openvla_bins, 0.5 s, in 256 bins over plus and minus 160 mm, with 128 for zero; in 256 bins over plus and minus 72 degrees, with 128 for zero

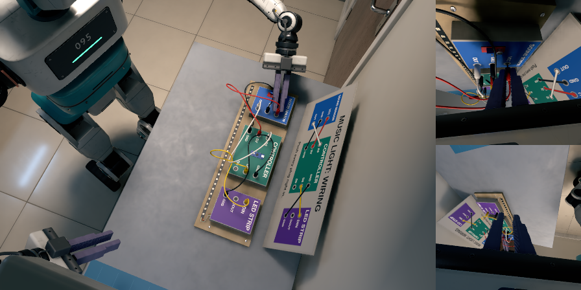R -252 225 812, 56 -4 82, -69 -57 45, 20. L 194 -120 1112, -9 95 28, 100 10 -2, 10. Camera 1071, 2 -35 -94

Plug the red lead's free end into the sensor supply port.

128 128 128 128 128 128 40 127 131 137 130 128 128 0
